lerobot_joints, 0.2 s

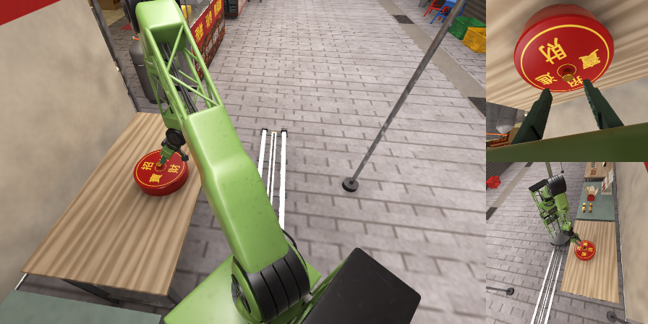R joints 15 52 126 -43 -30 4, 791 -105 969, 47 23 -85, -43 90 1, 56. Torso joints 863. Base. Camera -4 141 1782, 48 -46 -75, -69 -72 0
{"j1.pos": 14.6, "j2.pos": 51.9, "j3.pos": 125.7, "j4.pos": -43.1, "j5.pos": -29.9, "j6.pos": 3.9, "grip.pos": 54, "t1.pos": 863.2, "forward.pos": 0.0, "left.pos": 0.0, "turn_left.pos": 0.0}

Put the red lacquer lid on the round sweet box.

{"done": true}
